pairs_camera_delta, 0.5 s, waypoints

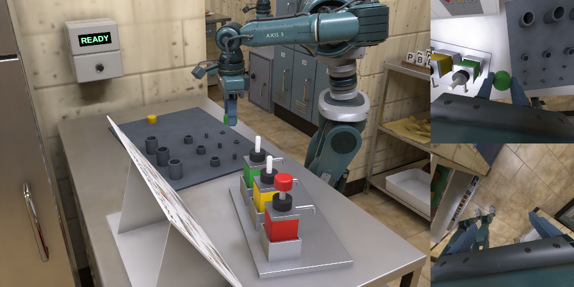R 217 -477 1803, 2 89 45, 25 -44 86, 110. L 39 -66 1015, 1 89 46, -15 -45 88, 34. Base. Camera 1475, -2 -89 -45

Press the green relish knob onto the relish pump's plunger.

R: position x=-1 y=+0 z=+0 | L: position x=+54 y=+26 z=-88 rotation rx=-0.4 ry=-0.7 rz=-0.8 grip=-10 | base forward=+0 left=+0 turn_left=+0.0
